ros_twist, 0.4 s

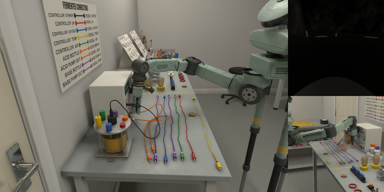R 831 17 59, 13 0 -99, 1 -100 0, 13. Base. Camera 692 969 528, 9 -92 -37, -100 -8 -4

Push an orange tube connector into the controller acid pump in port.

twist: {linear: {x: -0.004, y: 0.000, z: 0.000}, angular: {x: 0.00, y: 0.02, z: -0.01}}
gripper: {position: 0.000}
cmd_vel: {linear: {x: -0.001, y: 0.000}, angular: {z: -0.001}}
